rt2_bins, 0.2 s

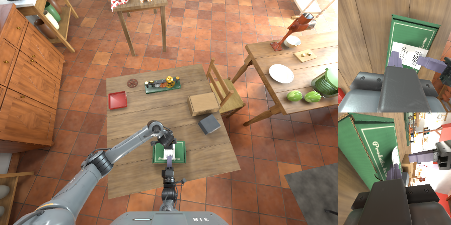R 231 -3 115, 91 -1 -41, 41 -1 91, 0. L 325 -13 145, 0 -14 -99, -100 1 0, 0. Base. Head 0 69. Camera 216 0 987, 36 0 -93, 0 -100 0

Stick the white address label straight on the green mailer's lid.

0 126 128 124 128 128 128 254 128 127 116 128 128 128 255 128 128 128 128 128
